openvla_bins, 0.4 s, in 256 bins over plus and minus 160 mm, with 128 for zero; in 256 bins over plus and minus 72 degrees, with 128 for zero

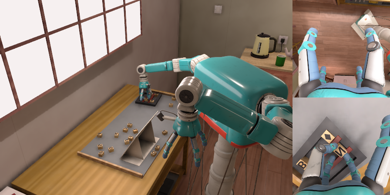R -2 2 2006, 12 96 23, -93 2 37, 22, tips 0 -20 124, 96 0 108, 0 15 123, -32 0 127. L 127 167 878, 2 87 50, -39 -45 80, 126, tips 0 73 123, 73 0 123, 0 -73 123, -73 0 123. Base. Camera 1043, -2 -87 -49

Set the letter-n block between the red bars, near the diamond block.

128 132 129 129 127 130 15 128 128 128 128 128 128 128 128 128 128 128 128 128 128 128 128 128 128 255 128 128 128 128 128 128 128 128 128 128 128 128 128 128 128
